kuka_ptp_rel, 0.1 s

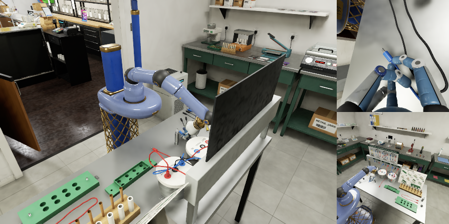R joints 14 70 30 65 -21 92 17, 489 16 11, -64 3 -76, 76 -2 -65, 17, tips 0 28 103, 10 2 142, -10 1 142. Torso joints 581. Base. Camera 1103 -832 794, -56 65 -51, 75 66 2

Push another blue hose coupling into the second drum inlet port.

PTP_REL {A1 0.06, A2 -0.44, A3 0.06, A4 0.35, A5 0.13, A6 0.08, A7 0.07}
GRIP(18.4)
